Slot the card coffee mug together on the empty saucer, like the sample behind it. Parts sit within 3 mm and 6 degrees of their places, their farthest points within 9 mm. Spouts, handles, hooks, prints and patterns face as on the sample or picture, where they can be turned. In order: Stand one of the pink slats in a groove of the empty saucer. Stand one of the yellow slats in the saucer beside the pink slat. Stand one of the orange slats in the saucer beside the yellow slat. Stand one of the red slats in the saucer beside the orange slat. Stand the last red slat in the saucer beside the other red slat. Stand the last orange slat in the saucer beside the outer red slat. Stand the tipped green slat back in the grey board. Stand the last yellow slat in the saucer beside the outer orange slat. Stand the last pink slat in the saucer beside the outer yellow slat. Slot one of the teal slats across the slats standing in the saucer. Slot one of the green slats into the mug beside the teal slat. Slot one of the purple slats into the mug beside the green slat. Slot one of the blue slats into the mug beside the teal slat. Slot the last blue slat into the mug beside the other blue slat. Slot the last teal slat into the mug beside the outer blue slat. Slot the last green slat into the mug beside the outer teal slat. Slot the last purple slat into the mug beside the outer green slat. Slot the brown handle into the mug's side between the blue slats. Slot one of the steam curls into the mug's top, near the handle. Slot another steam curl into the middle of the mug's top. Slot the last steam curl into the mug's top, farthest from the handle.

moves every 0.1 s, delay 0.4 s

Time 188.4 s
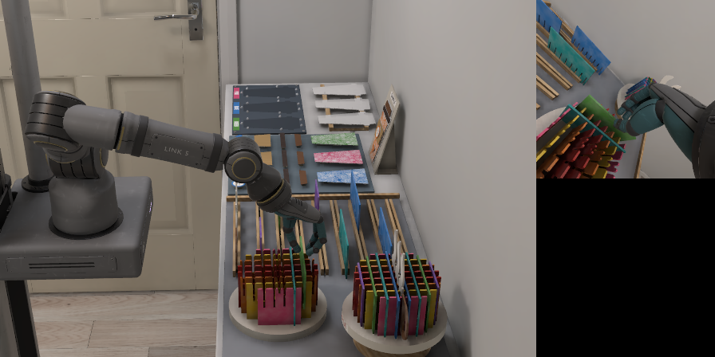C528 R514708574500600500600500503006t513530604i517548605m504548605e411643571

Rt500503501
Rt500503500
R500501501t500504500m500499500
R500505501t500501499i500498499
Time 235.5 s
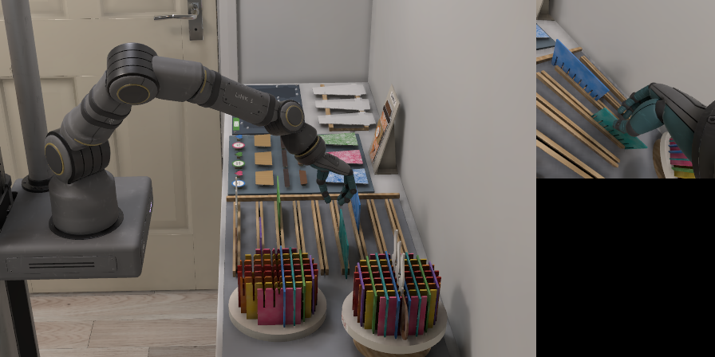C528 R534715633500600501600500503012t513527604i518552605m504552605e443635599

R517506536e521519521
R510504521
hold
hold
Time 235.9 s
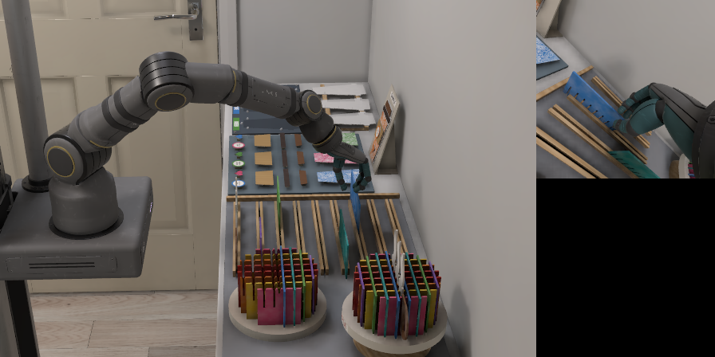C528 R543718652500600500600500503012t513527604i518552605m504552605e455643609

R501500500500500500500
hold
hold
R500499500
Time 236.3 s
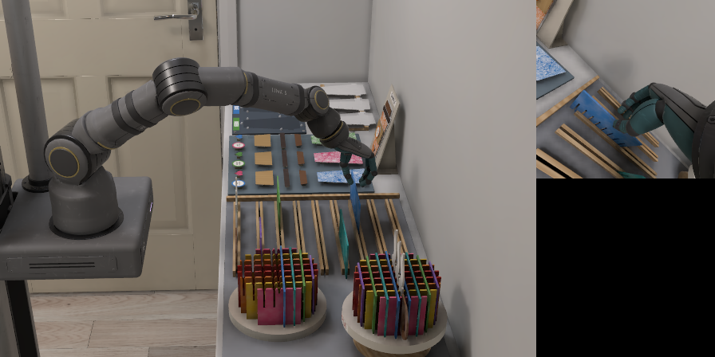C528 R545719657500600500600500503012t513527604i518552605m504552605e458646612

R499500500
R499507500
R499515500
R500521499
R500522499
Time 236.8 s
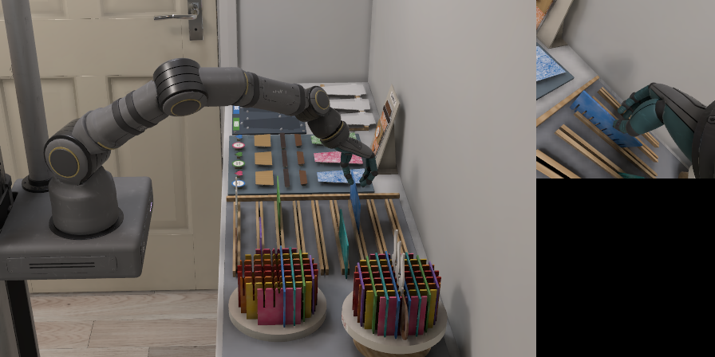C528 R546719657500600500600500503012t513527604i518552605m504552605e458646612

R500516499
hold
hold
hold
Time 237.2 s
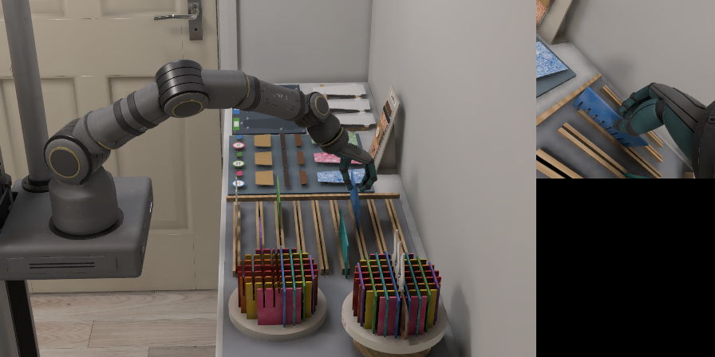C528 R545725657500600500600500503012t513527604i518552605m504552605e459647613

hold
hold
hold
R499499499
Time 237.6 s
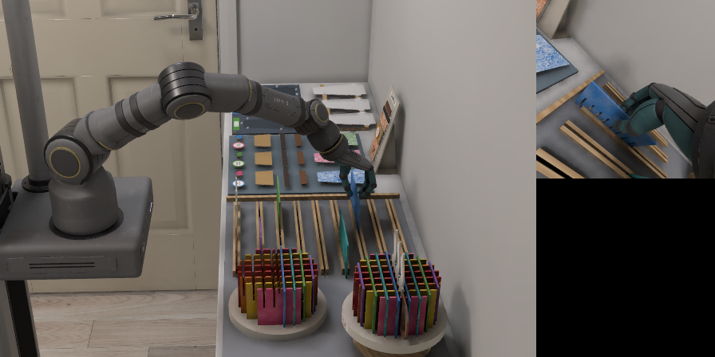C528 R545727657500600500600500503012t513527604i518552605m504552605e460648613

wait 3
Rt500505500i500493499m500494500
Rt501507500m500492499
Ri499493500
Ri499497500
Rt500505499i499497499m500497499
Rt500507498i500496498m500496498
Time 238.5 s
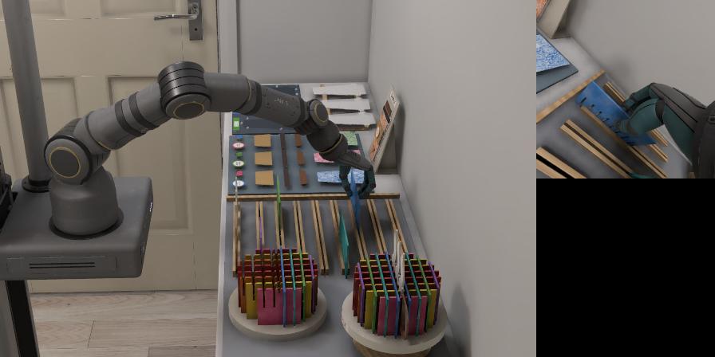C528 R545727657500600500600500503004t513530604i518547605m503548605e460648613

Rt500509497i500495498m500495498
Rt501511496i500494497m501495497
Rt501512495i500493497m501494496
Rt501513494
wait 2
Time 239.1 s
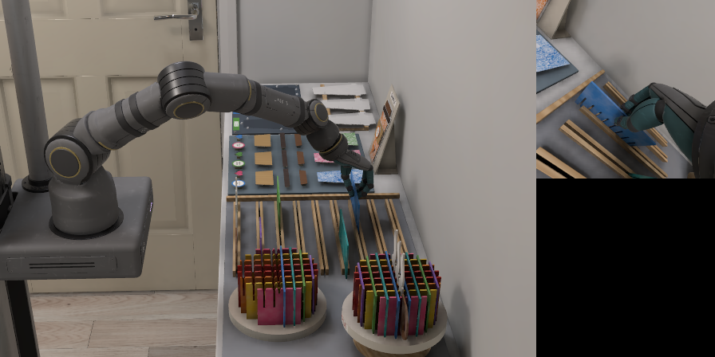C528 R545727657500600500600500503000t513533604i518544604m504544604e460648613

hold
R500489499
R500478499
R500461499
R499449497e487484493
R493442487e480478487
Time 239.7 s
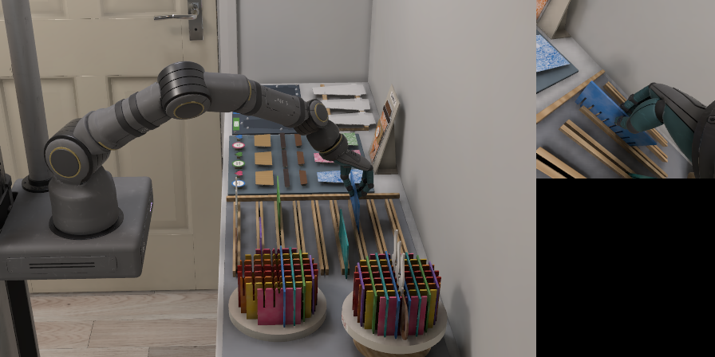C528 R545727657500600500600500503000t513533604i519544604m504544603e460648613

R485444474e472474480
R476456458e463470474
R470468446e457470471
R466480439e452472471
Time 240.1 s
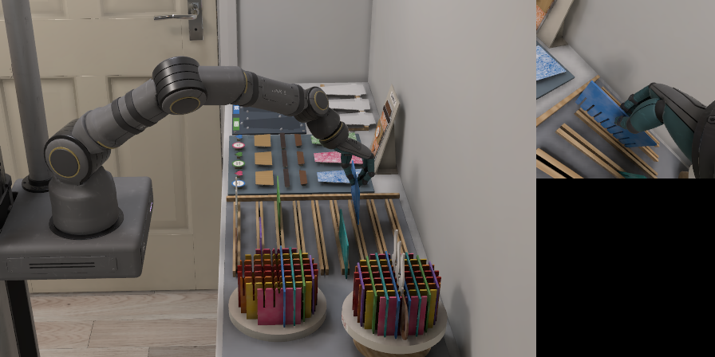C528 R545713656500600500600500503000t513533604i519544604m504544603e456643611

R464487435e450476473
R463492434e450481475
R462495433e450486476
R462498433e452491476
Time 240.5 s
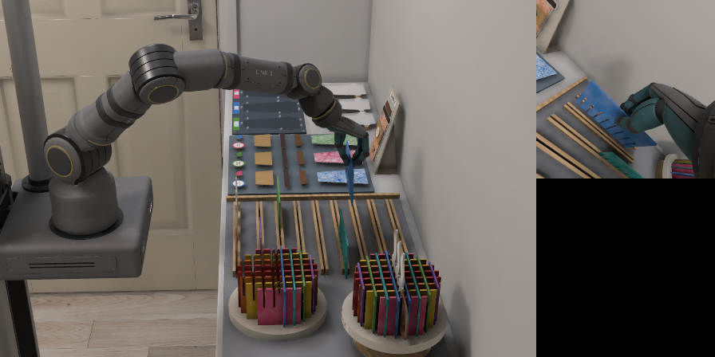C528 R538701644500600500600500503000t513533604i519544604m504544603e443633602

R463499433e453496475
R463500434e454501473
R463500433e454507471
R463500433e454512470
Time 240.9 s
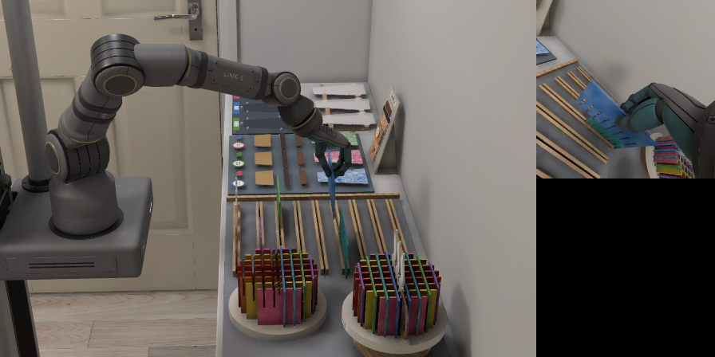C528 R525698621500600500600500503000t513533604i519544604m504544603e428628595

R463500433e454517470
R464500435
R466500439500499500500
R472500450
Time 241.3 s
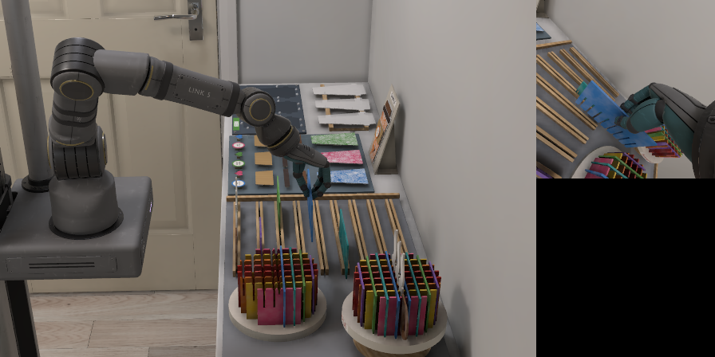C528 R514699600500600500600500503000t513533604i519544604m504544603e413629586

R479500462
R488500477
hold
hold
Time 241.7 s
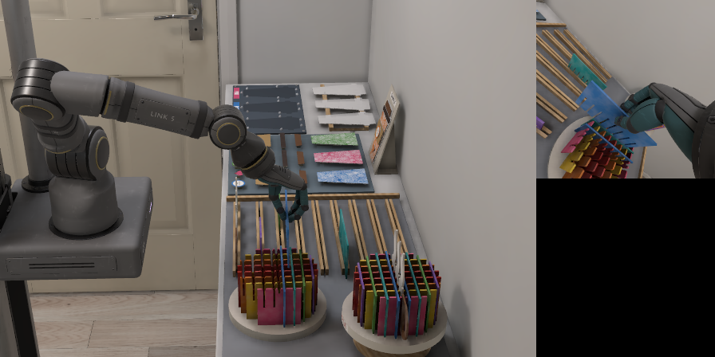C528 R504699583500600500600500504000t513533604i519544604m504544603e400636577

hold
R500500500
hold
hold
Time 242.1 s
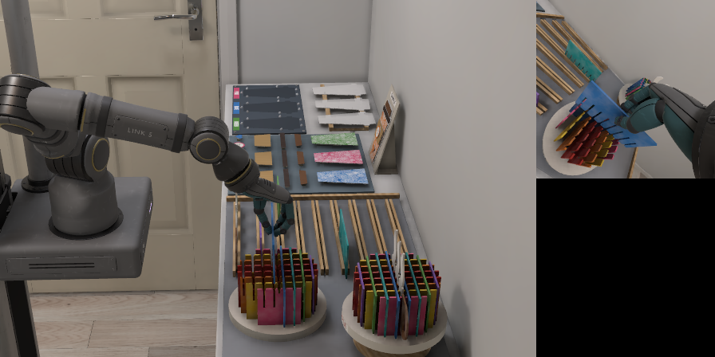C528 R500699575500600500600500504000t513533604i519544604m504544603e397638575

R500502500501500498500
R500504500501499496500
R499508500502499495500
R499509500502498496500
R500508500502499497500
hold
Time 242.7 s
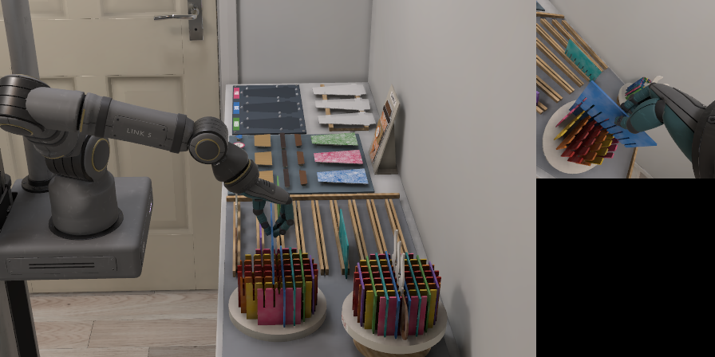C528 R500699575501600501600499504000t513533604i519544604m504544603e396638575

hold
hold
hold
hold
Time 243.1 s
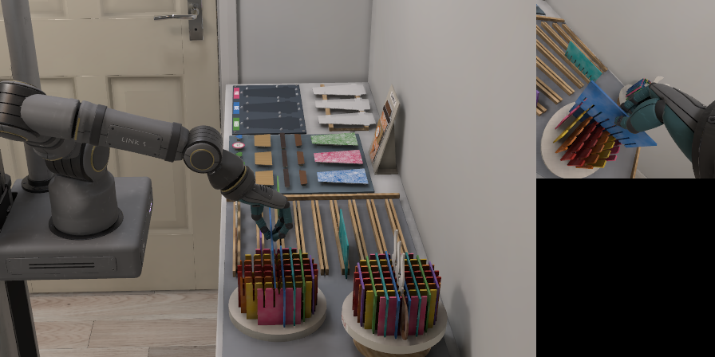C528 R500701575506600503600494506000t513533604i519544604m504544603e395640574

hold
hold
R501500501
hold
hold
R501500500
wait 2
R501501500
R501502500500499500500
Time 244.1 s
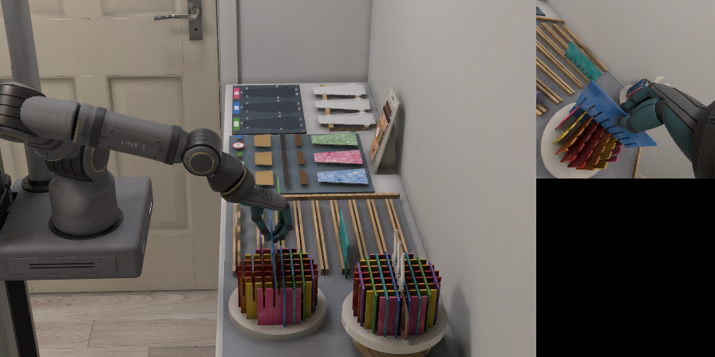C528 R500702575506600503600494506000t513533604i519544604m504544603e395640574

R501506500
R500510500
R500515500
R500519500
R501522500
R501523500
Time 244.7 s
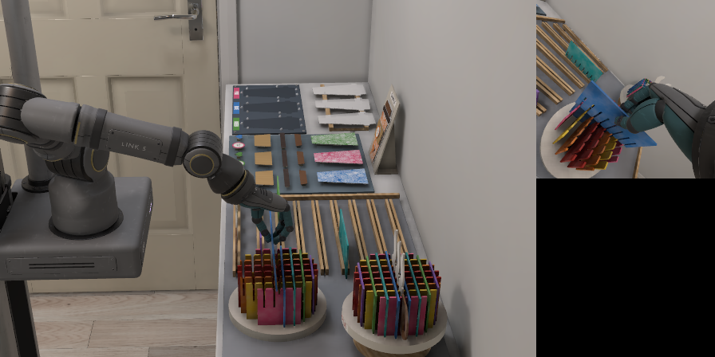C528 R500704575506600503600494506000t513533604i519544604m504544603e395641573

R501523500499500501500
R501521500499500503500
R502517500499500505500
R502512500500500506500
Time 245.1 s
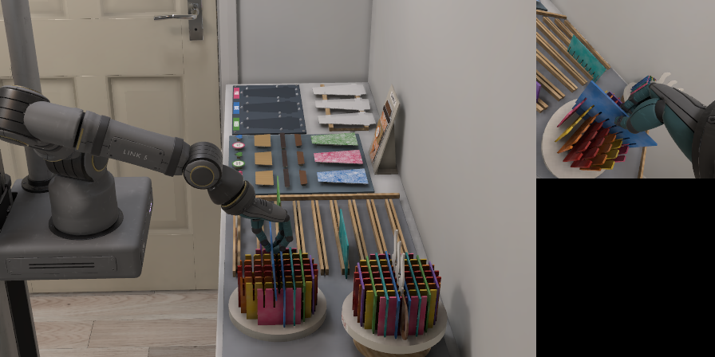C528 R500710575506600503600494506000t513533604i519544604m504544603e396642572

R502508499500500505500
hold
hold
hold
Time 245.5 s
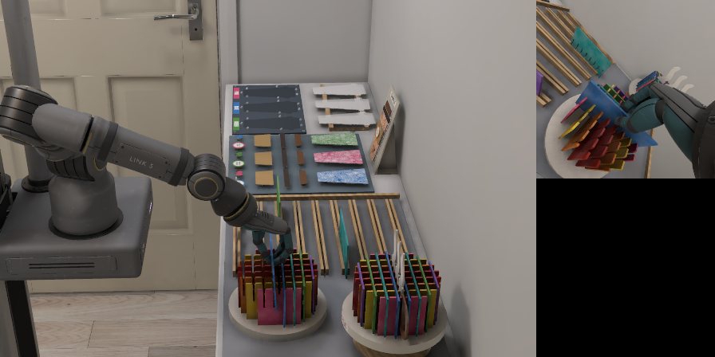C528 R500715575501600503600499507000t513533604i519544604m504544603e400641572

hold
Rt499501500i499500500m500500501
Rm500500501
Rt500499500i500501500m500500499
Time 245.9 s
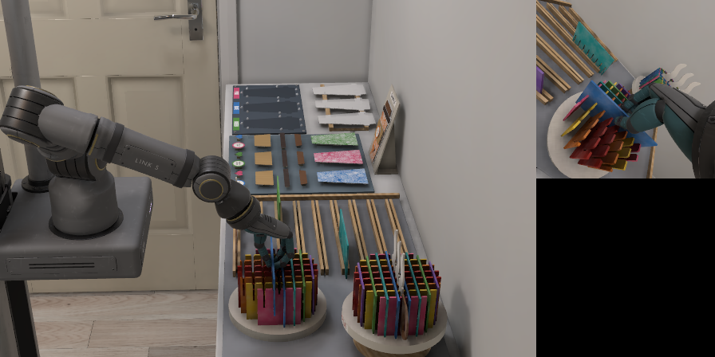C528 R500716575499600503600500507001t513531604i518545604m504545603e401641572

R500499500m500501499
R500491500t500499499i501502499m500502499
R500483500t500498500i501502500m500503500
R501479499499502500500i500503500e494495504
R501481498497503500500t500498500
R501487498t500498500i499503501m500503501
Rt500498500i499503501
Rm499503502
